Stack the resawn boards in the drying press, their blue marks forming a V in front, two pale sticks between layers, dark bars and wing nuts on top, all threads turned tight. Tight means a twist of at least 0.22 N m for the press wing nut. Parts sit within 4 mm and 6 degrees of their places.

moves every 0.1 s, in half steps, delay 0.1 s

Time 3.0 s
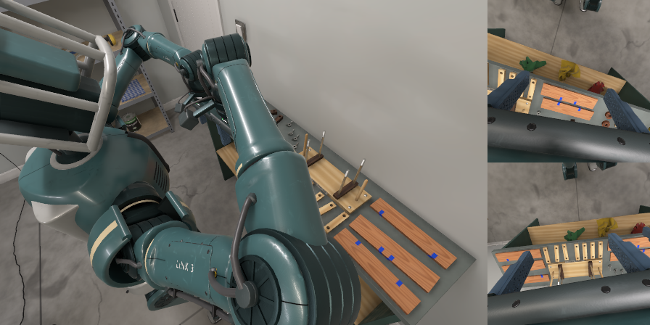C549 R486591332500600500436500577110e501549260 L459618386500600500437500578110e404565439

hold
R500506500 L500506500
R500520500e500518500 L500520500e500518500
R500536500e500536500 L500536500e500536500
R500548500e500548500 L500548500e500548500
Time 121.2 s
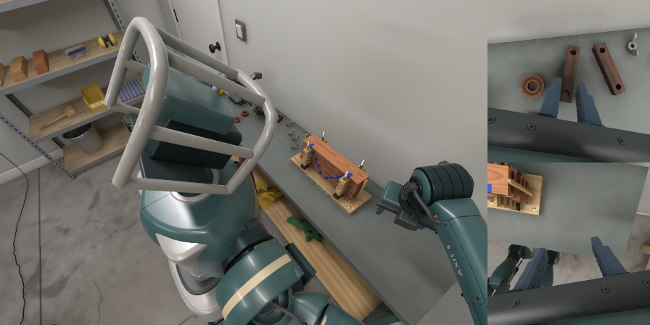C549 R574633308516597519579499439064e561595227 L501669482549586510521500402020e409611439

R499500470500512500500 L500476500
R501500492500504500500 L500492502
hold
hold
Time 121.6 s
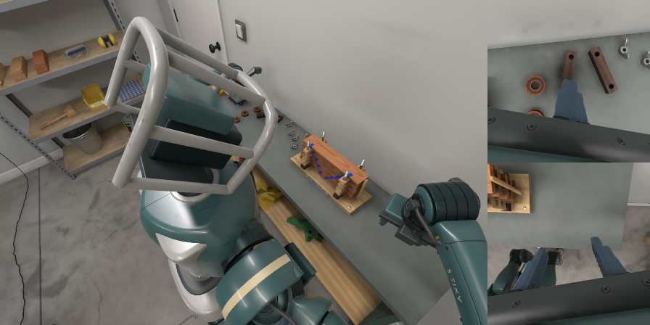C549 R573633302518597519574499433064e557598220 L501664481549587510521500402000e408610438

R500500500
L500504500500500500532
L500514498
L500522498
L500526498
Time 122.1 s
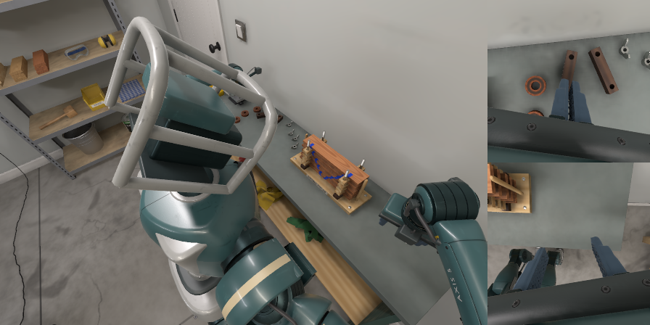C549 R573633302518597518575499433064e557598220 L501665481549586510521500402008e408610438

L500520500
hold
L500502500
hold
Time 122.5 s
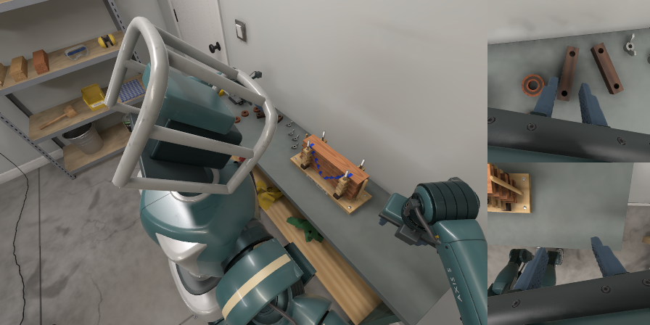C549 R573633302518597518575499433064e557598220 L500669481549587510521500402032e408611438

hold
L496518498502500498500
L494538499
L494550499
L498548500
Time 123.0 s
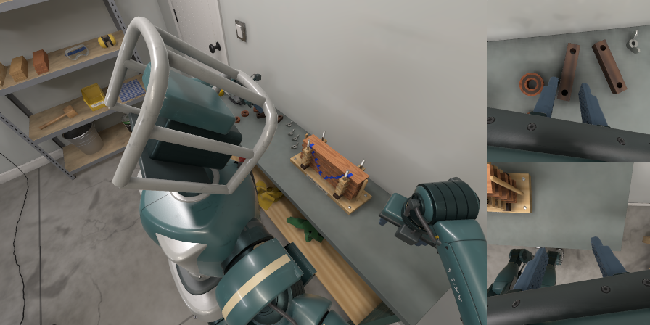C549 R573633302518597518575499433064e557598220 L500673481550586511521500402032e408611438

L500540500
L500526500
L500512500
hold
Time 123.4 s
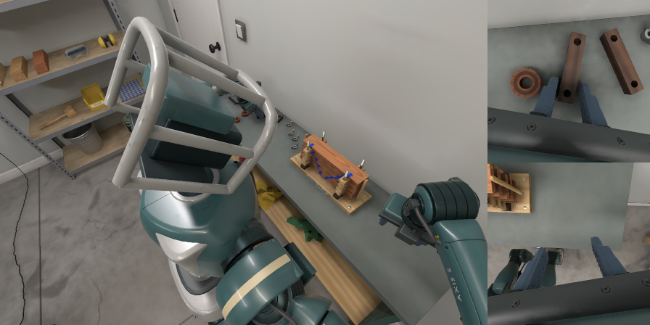C549 R573633302518597518575499433064e557598220 L500682481550586511521500402032e409613439

hold
L500500500500500500468
hold
hold
